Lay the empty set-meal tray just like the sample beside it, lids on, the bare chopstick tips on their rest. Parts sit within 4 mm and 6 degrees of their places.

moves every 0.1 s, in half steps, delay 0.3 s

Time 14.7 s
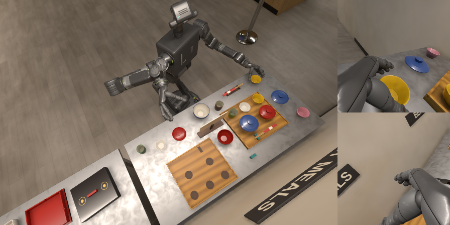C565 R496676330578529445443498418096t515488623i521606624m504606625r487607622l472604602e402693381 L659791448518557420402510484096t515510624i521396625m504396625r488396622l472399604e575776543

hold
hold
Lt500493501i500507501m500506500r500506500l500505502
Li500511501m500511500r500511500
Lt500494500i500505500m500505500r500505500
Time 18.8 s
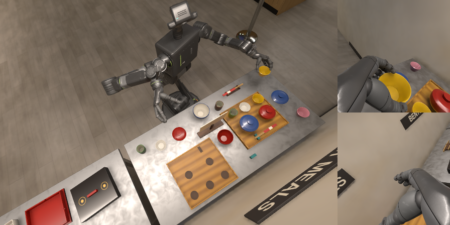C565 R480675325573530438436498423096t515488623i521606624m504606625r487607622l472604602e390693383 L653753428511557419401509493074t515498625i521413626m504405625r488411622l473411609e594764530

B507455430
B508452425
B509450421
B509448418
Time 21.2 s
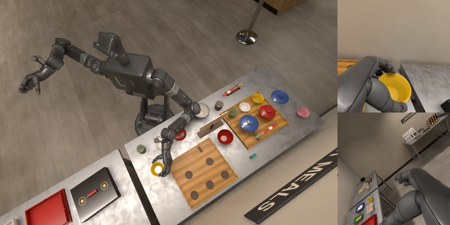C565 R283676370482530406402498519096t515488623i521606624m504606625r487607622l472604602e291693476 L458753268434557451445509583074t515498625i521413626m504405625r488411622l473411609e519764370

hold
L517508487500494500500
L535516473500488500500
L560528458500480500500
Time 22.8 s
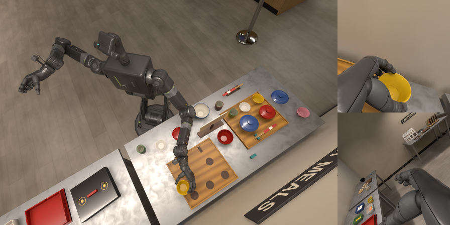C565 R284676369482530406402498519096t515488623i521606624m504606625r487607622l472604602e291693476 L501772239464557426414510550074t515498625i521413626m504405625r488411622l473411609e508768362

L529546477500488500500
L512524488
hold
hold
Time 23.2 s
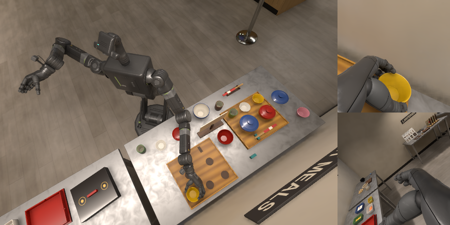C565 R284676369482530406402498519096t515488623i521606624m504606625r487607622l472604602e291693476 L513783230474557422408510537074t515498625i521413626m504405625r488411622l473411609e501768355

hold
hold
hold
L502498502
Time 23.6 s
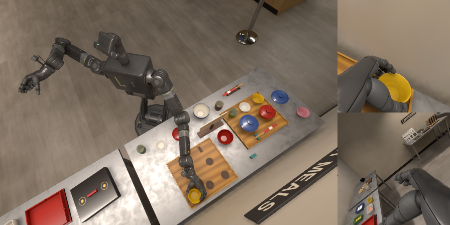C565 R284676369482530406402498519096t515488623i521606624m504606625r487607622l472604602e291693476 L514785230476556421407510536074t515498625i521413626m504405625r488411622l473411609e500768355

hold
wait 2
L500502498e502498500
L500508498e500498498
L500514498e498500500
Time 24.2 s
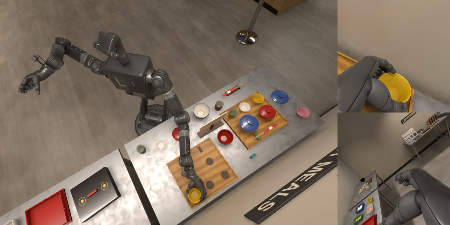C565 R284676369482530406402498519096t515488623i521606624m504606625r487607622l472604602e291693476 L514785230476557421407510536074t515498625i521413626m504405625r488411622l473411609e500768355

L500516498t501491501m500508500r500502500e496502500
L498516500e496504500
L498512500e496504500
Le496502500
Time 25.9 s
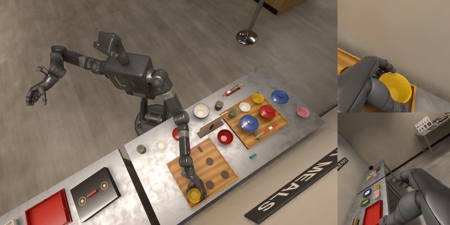C565 R294688351502534406400498498079t515502625i521595626m504597625r488597622l472599605e282702458 L514790230476557421407510536080t517501625i521410626m503402625r487408622l473409609e499768355

R556556406506470500500l501496502 Lt499502500i500495499l499494497
R560556410506470500500t500496499l501498501 L500484504498500500500i500495499r500499500
R565558417506470502500 L500460510l499496498
R571558425506470502500 L499430524498502500500e539494522
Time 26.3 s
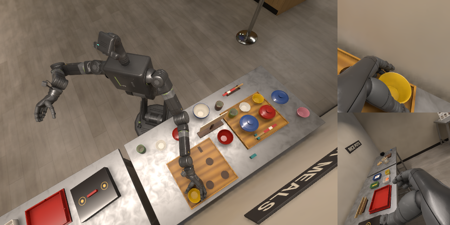C565 R305700332520539410403498477081t515500625i521595626m504596625r488596622l472597606e279719437 L514790230476557421407510536095t516509624i521399626m504397625r487396621l473402606e499768355

R579558433506470502500m500499500 L498408544500506502500t500501500e557492536
R586558441506470502500 L495402566500510504500l500498499e568490551
R590558450504470504500 L491404580500514506500e570490559
R592560462504470504500 L488412588498514506500e569486565
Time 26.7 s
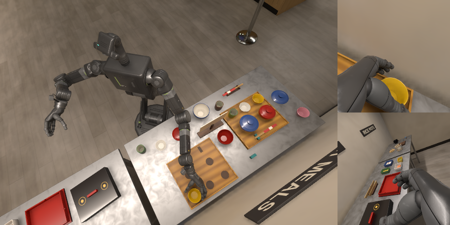C565 R319712316538543418410498457082t515499624i521595625m504596625r488596622l473597606e282730421 L514778234475556421407510537096t515509624i521397625m504397625r487396622l472399604e505768359

R595562470506468504500 L486416592498516506500
R599562480506468504500 L484424597500516506500
R600562490504468504500 L484432605500516506500
R600562502504468504500 L484444609500518506500
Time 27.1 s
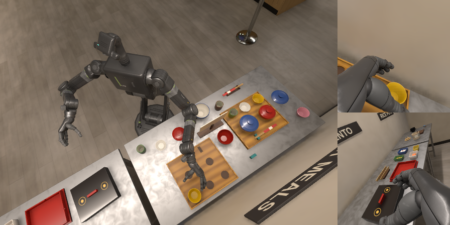C565 R338724308553547429421498439082t515499624i521595625m504595625r488596622l473597606e287738411 L512761250466554423411507544096t515510624i521397625m504397625r487396622l472398603e518765371

R600560510504468504500 L485450614500518506500e540488590
R601562516504468506500e523526477 L485454616500518506500e530490593
R601562516504468506500 L483456615500518506500e518496593
R598562510504468506500 L486462600500516506500e507498580
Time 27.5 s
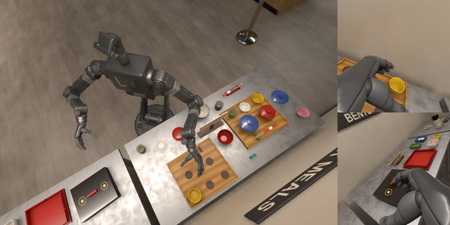C565 R359737307565551444436497423082t515499624i521595625m504595625r488596622l473597606e293745405 L508750271455552427416503554096t515510624i521397625m504397625r487396622l472398603e527763387

R598564498504466506500 L487470580500512504500
R598564490504466506500 L492482550500508504500
R601566482504466506500 L495492524
R599564480502468506500
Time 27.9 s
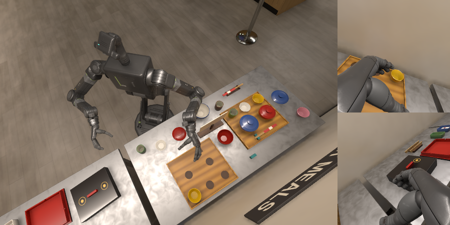C565 R380750310574555460454497411082t515499624i521595625m504595625r488596622l473597606e298750400 L505742291447550432422501562096t515510624i521397625m504397625r487396622l472398603e529762403

R601566482502468506500
R599562484502468506500
R599562486502468506500
R589556488500472506500
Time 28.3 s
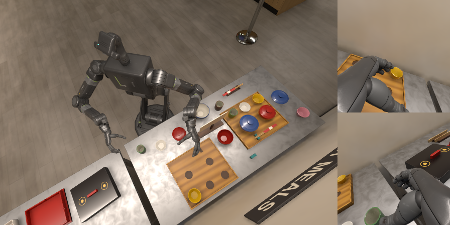C565 R403765307578559481479497402082t515499624i521595625m504595625r488596622l473597606e308754390 L505742294445550433423500564096t515510624i521397625m504397625r487396622l472398603e529763405

R570544491500478506500
R544526494500486504500
R518510497
hold
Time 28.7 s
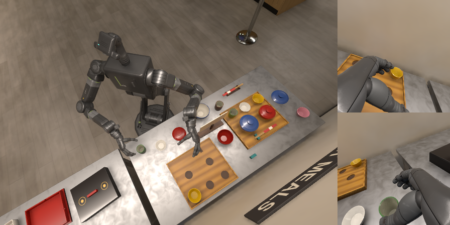C565 R419775306578562495496497400082t515499624i521595625m504595625r488596622l473597606e319755380 L505742294445550433423500564096t515510624i521397625m504397625r487396622l472398603e529763405

hold
hold
hold
hold
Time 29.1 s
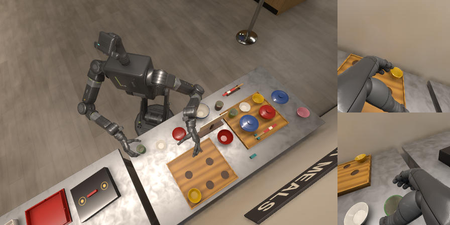C565 R421776306578563497499497400082t515499624i521595625m504595625r488596622l473597606e320755379 L505742294445550433423500564096t515510624i521397625m504397625r487396622l472398603e529763405

hold
R496496500
hold
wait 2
R498518502t500504500i500498500m500497500r500497500l500498501
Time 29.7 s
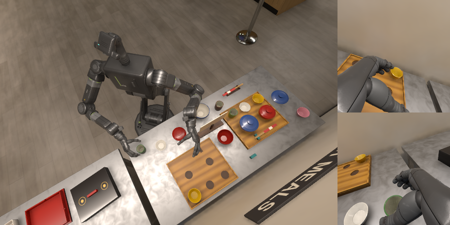C565 R421776305578563497498497400082t515499624i521595625m504595625r488596622l473597606e320754379 L505742294445550433423500564096t515510624i521397625m504397625r487396622l472398603e529763405

R498540504t500506501m500499500r500496500l500497501
R498556504t501519501i500491501m500495500
R498554502t500501500i500499500m500499500
R498546502t500510500i500494501m500496500
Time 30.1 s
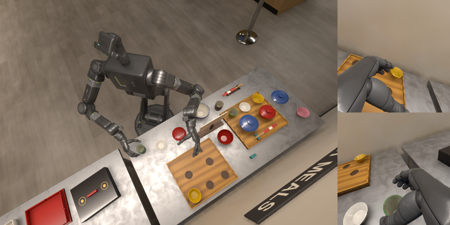C565 R421780306578563497498497400077t515502624i521594625m504593625r488593622l473594607e321756380 L505742294445550433423500564096t515510624i521397625m504397625r487396622l472398603e529763405

R498532500t499491499i500502499m500501500
R498516500t500493499m500501500
Rm500501500
Ri500501500
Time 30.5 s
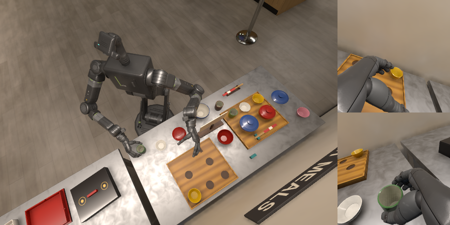C565 R421789306578563497498497400064t515510625i521588626m504590625r488592622l473593607e322760382 L505742294445550433423500564096t515510624i521397625m504397625r487396622l472398603e529763405

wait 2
Rt500506500i500493500m500494500r500495500l500490502
Ri500489500m500489500r500489500
Rt500506500i500495500m500495500r500490500l500492501
Rt500505500i500495500m500495500r500495500
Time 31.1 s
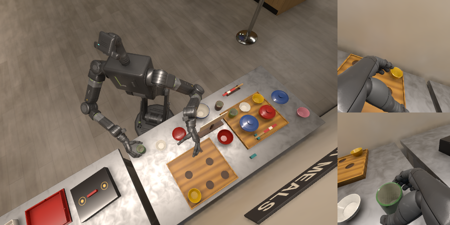C565 R421789306578563497498497400071t515504624i521589625m504590625r488591622l473591608e322760382 L505742294445550433423500564096t515510624i521397625m504397625r487396622l472398603e529763405

Rt500505500i500501500r500498500
Rt500503500i500498500m500499500r500496500l500497500
Rt500506500i500496500m500499500
Rt500510500i500494500m500498500
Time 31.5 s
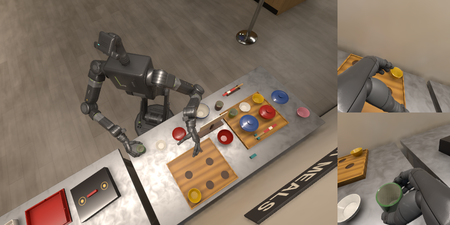C565 R421789306578563497498497400057t515510624i521582625m504582625r488582622l473583609e322760382 L505742294445550433423500564096t515510624i521397625m504397625r487396622l472398603e529763405

R498486500m500497499
R498464500t501511499i500492499m500495499r500497500l500497500
R498434500m500494499
R498408500t501511499
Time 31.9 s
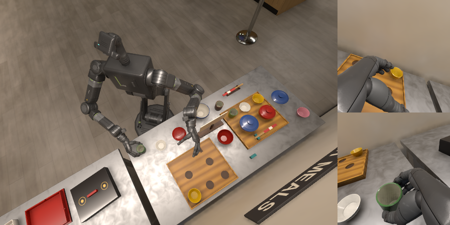C565 R421789306578563497498497400055t515513625i521582626m504582626r488578622l472580609e322760382 L505742294445550433423500564096t515510624i521397625m504397625r487396622l472398603e529763405

R498390500t501511499m500496500
R498384500t501510499i500495500
R498384502t501508500m500497500
R498384502t501507500i500496500
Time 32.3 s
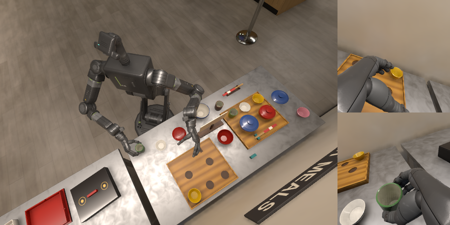C565 R421776306578563496498497400054t515512624i521581625m504580625r488576622l472577609e320754378 L505742294445550433423500564096t515510624i521397625m504397625r487396622l472398603e529763405

R498388502500498500500t501506500
R498386500i500497500m500498500
R498400500
R498422500m500498499
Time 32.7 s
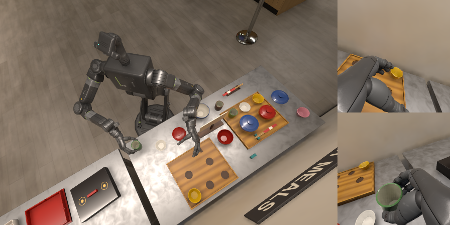C565 R421751306578563497498497400055t515511625i521581625m504580626r488576622l472577609e318743372 L505742294445550433423500564096t515510624i521397625m504397625r487396622l472398603e529763405

R498450502
Rt501507499i499496499
Rt501509499i499495499
R498498500t501510499m500497500
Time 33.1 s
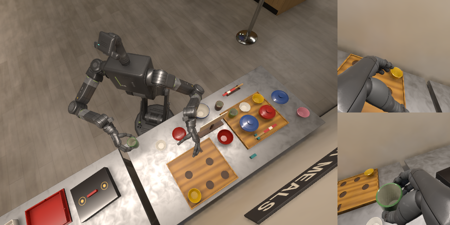C565 R421736306578563497499497400055t515511625i521581626m504581626r488575622l472577609e318733368 L505742294445550433423500564096t515510624i521397625m504397625r487396622l472398603e529763405

R498498500t500509499i500495500
Rt500507499
Rt500506500i500496500r500499500 B500504506
Rt500505500m500498499 B500512516
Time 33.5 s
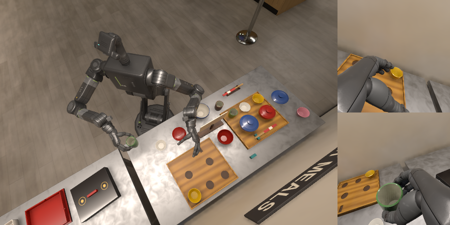C565 R421734306578563497499497400054t515512624i520581625m504581625r488576622l472577609e318733368 L505742294445550433423500564096t515510624i521397625m504397625r487396622l472398603e529763405

Ri500497500 B500522529
B499531541
Rt501508500i500496500 B498538552
Rt501510500i500495500m501497500r500499500 B498545561
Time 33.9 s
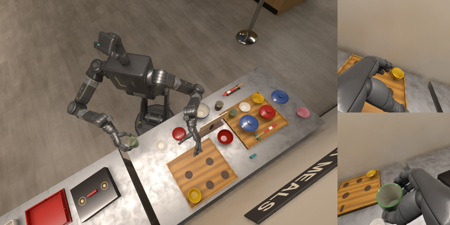C565 R425734305578563499502497400055t515511624i521581625m504580625r488575622l472577609e324733363 L510741296447550432421500561096t515510624i521397625m504397625r487396622l472398603e533763409

Rt501510499 B497551568
B497556574
Rt501508499 B496558579
Rt501507500 B496561583
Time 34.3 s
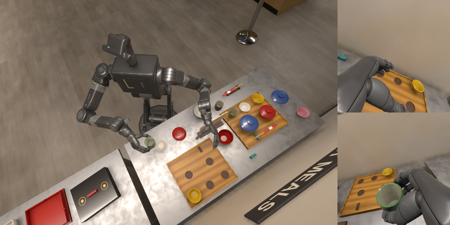C565 R460735305577563511517497402054t515512625i521581625m504581625r488575622l472577609e353733345 L545742308458550424413500549096t515510624i521397625m504397625r487396622l472398603e551763425

Rt501506500i500496500 B495562584
Rm500498500 B496560582
Rt500506500i500497500 B496558579
Rt500507500 B497554574
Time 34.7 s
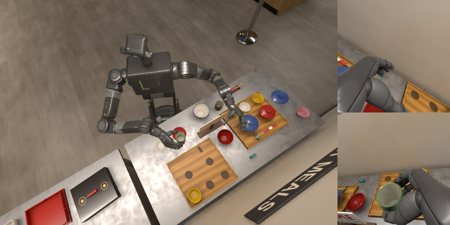C565 R509735313572563529539497408055t515511624i521581626m504580626r488575622l472577609e396733328 L591742336476550417404500528096t515510624i521397625m504397625r487396622l472398603e571763452

B497550567
Rt501508499i500496499 B498544559
B498537550
Rm500497499 B499530541
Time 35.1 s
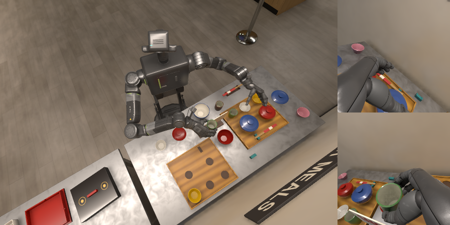C565 R558735335563563545560497420055t515511625i521581626m504581626r488575622l472577609e438733322 L632742377497550413400500503096t515510624i521397625m504397625r487396622l472398603e583763480

Rt501507500i500496500 B500521528
Rt500506500i500497500m500498499 B500512516
Rt500505500
Rt500506500 L496496496
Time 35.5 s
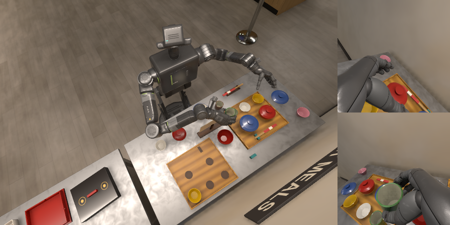C565 R579735350558563552569497427054t515511624i521581625m504580626r488575622l472577609e462733322 L647742399507550413400500492096t515510624i521397625m504397625r487396622l472398603e587763497

Rt500508499i500496500
Rt501510499i500495500m500497500
hold
Rt501509500
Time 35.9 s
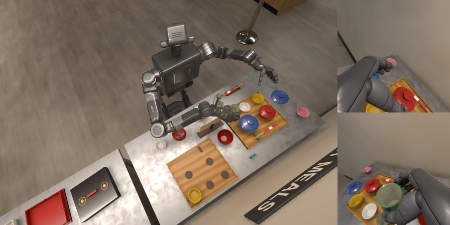C565 R580734351557563553570497429055t515511624i521581625m504581625r488575622l472577609e464733323 L648741402508550414400500491096t515510624i521397625m504397625r487396622l472398603e587763498

Rt500507500i500496500
Rt500506500m500498500
Rt500505500i500497500
hold
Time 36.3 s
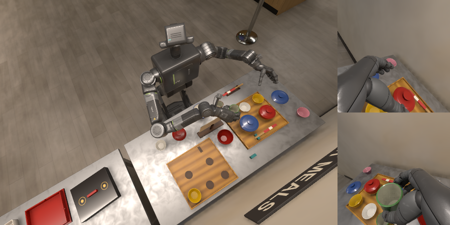C565 R582735352557563553570497429054t515512624i521581625m504581626r488575622l472577609e465733323 L649742403508550414400500490096t515510624i521397625m504397625r487396622l472398603e587763498

Rt501507499
R496496488500502500500t501509499i500496499
R493490466500508500500
R487492435500516500500t500507500i500496500
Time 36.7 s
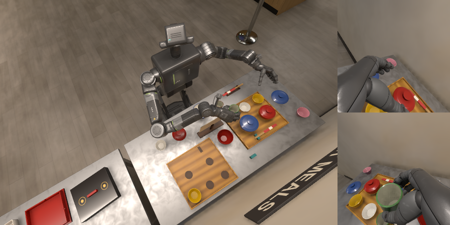C565 R581734352557563553570497429055t515511625i521581626m504581626r488575622l472577609e465733323 L649742403508550414400500490096t515510624i521397625m504397625r487396622l472398603e587763498

R482512411500522500500t500506500
R480534397498526502500t500505500i500497500
R480548391498528502500
R482550395500526500500
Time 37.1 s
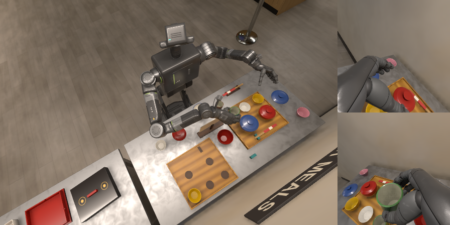C565 R580734341561563548563497423055t515511624i521581625m504581626r488575622l472577609e461733322 L649742403508550414400500490096t515510624i521397625m504397625r487396622l472398603e587763498

R482552397500526500500t501507500m500498499
R482552395500528500500i500496500
R482552397498528502500
R482552397498526502500t501508499m500497500
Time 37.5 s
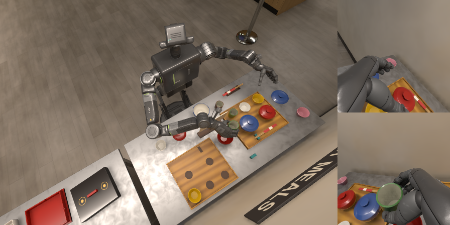C565 R577743322568564537550497414055t515511624i521581625m504581626r488575622l472577609e455737323 L649742403508550414400500490096t515510624i521397625m504397625r487396622l472398603e587763498

R482552397498526502500t501509499i500495500
R482552397500526500500
R482554397500528500500t500508499
R482554395500528500500t500506500i499496500m500498500
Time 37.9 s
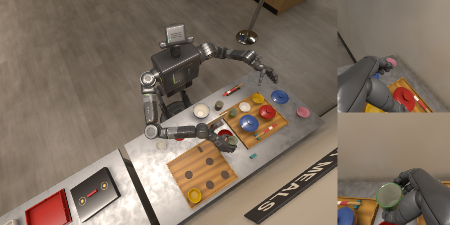C565 R574754301572565524534497406054t515512624i521581626m504581626r488575622l472577609e454740324 L649742403508550414400500490096t515510624i521397625m504397625r487396622l472398603e587763498

R482552397498528502500t500505500i499497500
R484556399498526502500t500504500
R486564407500524502500
R487568423500520500500t500506499
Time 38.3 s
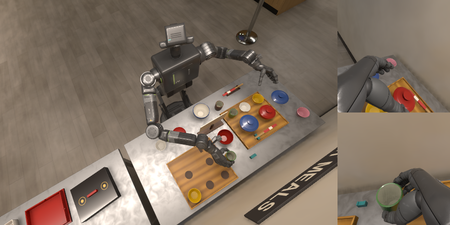C565 R571765280575565511517497401055t515511624i521581626m504581626r488575622l472577609e457743325 L649742403508550414400500490096t515510624i521397625m504397625r487396622l472398603e587763498

R490560448500516500500t501507499m501498499
R493542470t501507500
R496520488t501506500
R498504496498502500500
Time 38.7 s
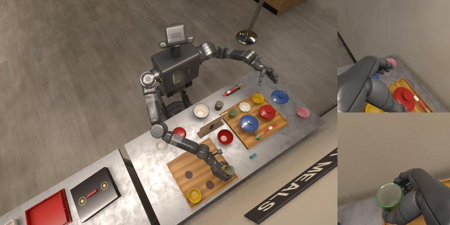C565 R569778262575566499502497400055t515511624i520581626m504581626r488575622l472577609e465745328 L649742402508550414400500490096t515510624i521397625m504397625r487396622l472398603e587763498

Rt500507500
Rt500508500i500496500
R496498502
R496500502
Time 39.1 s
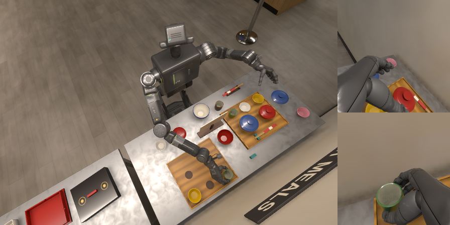C565 R569783260575566497499496400055t515511624i520581626m504581625r488575622l472577609e467746329 L649742402508550414400500490096t515510624i521397625m504397625r487396622l472398603e587763498

R494504504i500495499
R496508504
R496512502t501508499
R498512500i500496500m500497500
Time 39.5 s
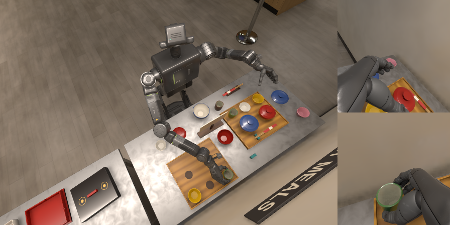C565 R569783260575566496499496400055t515512625i521581626m504581625r488575622l472577609e466746329 L649742402508550414400500490096t515510624i521397625m504397625r487396622l472398603e587763498

R498510500
R498506500
Rt500506500i500496500
Rt500505500i500497500m500498500
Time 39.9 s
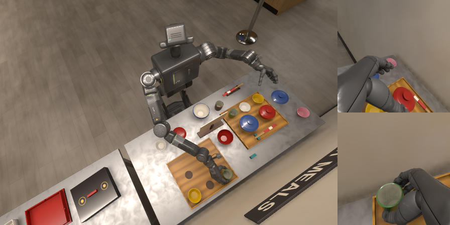C565 R568786260575566496499496400054t515512624i521581626m504581626r488575622l472577609e467747329 L649742402508550414400500490096t515510624i521397625m504397625r487396622l472398603e587763498

hold
hold
Rt500506500
Rt500507500
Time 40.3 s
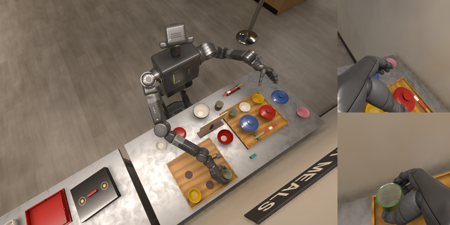C565 R568786260575566496499496400055t515511624i521581626m504581626r488575622l472577609e467747329 L649742403508550414400500490096t515510624i521397625m504397625r487396622l472398603e587763498

R496498500m500498499
Ri500496499
hold
Rt500508500
Rt500509499
Ri500495500m500497500
Rt500505500i500497500m500498500
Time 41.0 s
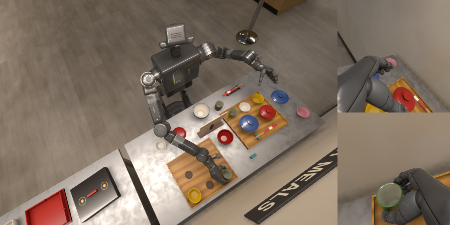C565 R568786260575566496499496400055t516511625i521581625m504581625r488575622l472577609e467747329 L649742402508550414400500490096t515510624i521397625m504397625r487396622l472398603e587763498

Rt500500501i500499500m500499500
Rt500499500i500501500m500501500r500501500l500501500
Rt500499500i500502500m500502500r500502500l500502500
Rt500498500i500502500m500503500r500503500l500503500
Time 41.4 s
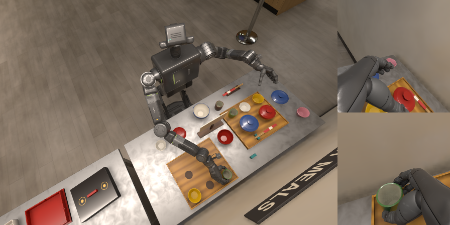C565 R568786260575566496499496400056t516511625i521581625m504581625r488575622l472577609e467747329 L649742402508550414400500490096t515510624i521397625m504397625r487396622l472398603e587763498

Rt500497500i500503500m500503500r500503500l500503500
Rt500493500i500507500m500508500r500511500l500511500
Ri500507500m500508500r500514500l501511499
Rl501507499
Rl500503499
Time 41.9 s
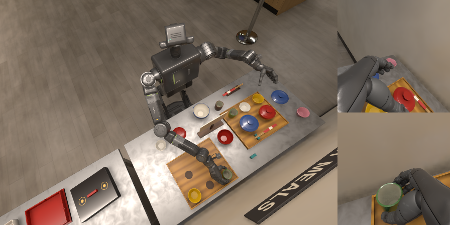C565 R568786260575566496499496400065t516507625i521586625m504586626r487581622l472584610e467747329 L649742402508550414400500490096t515510624i521397625m504397625r487396622l472398603e587763498

R498490502t499499500l499504499
R498468502
R498450500
R498444498
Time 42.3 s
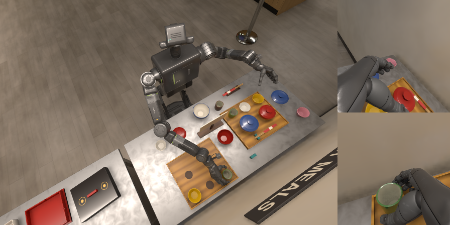C565 R568786260575566496499496400074t516503625i521591625m504591625r487591622l473592608e466747329 L649742402508550414400500490096t515510624i521397625m504397625r487396622l472398603e587763498

R498458500
R498476500
hold
hold
